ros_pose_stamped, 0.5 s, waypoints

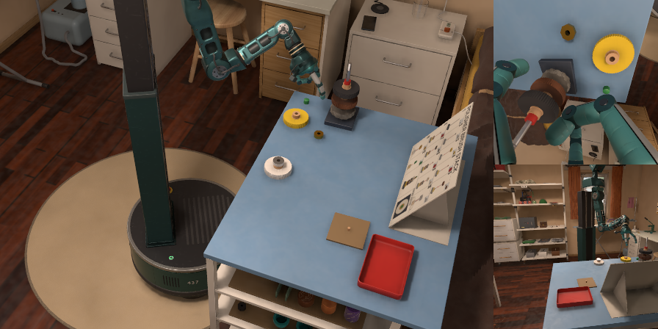R 486 -20 188, 29 -2 -96, -42 90 -15, 96, tips 0 -72 152, -18 -11 99, -65 38 153. Base. Camera 2 -1736 1545, 10 70 -70, 99 -14 1
pose: {position: {x: 0.4865, y: -0.0198, z: 0.1881}, orientation: {x: -0.223, y: 0.963, z: -0.045, w: 0.141}}
gripper: {position: 0.0956}
thumb: {thumb_x: 0.0000, thumb_y: -0.0717, thumb_z: 0.1521}
index: {index_x: -0.0184, index_y: -0.0106, index_z: 0.0989}
middle: {middle_x: -0.0652, middle_y: 0.0377, middle_z: 0.1530}
base: {forward: 0.0000, left: 0.0000, turn_left: 0.000}

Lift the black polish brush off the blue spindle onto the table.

pose: {position: {x: 0.5102, y: 0.0063, z: 0.2030}, orientation: {x: -0.265, y: 0.953, z: -0.038, w: 0.142}}
gripper: {position: 0.0955}
thumb: {thumb_x: 0.0000, thumb_y: -0.0716, thumb_z: 0.1521}
index: {index_x: -0.0182, index_y: -0.0111, index_z: 0.0993}
middle: {middle_x: -0.0658, middle_y: 0.0381, middle_z: 0.1533}
base: {forward: 0.0001, left: 0.0000, turn_left: 0.000}
